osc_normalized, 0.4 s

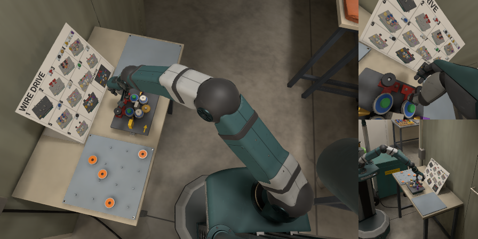R 488 529 980, 2 -11 -99, 54 84 -8, 40, tips 15 19 125, 24 75 126, 7 74 125. Base. Camera 13 329 1827, 39 -5 -92, -1 -100 5

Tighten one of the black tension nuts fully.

[0.197, -0.048, -0.034, -0.154, -0.180, 0.350, 0.16, 0.000, 0.000, 0.000, 0.000, 0.000, 0.000, 0.000, 0.000, 0.000, 0.000, 0.000, 0.000]
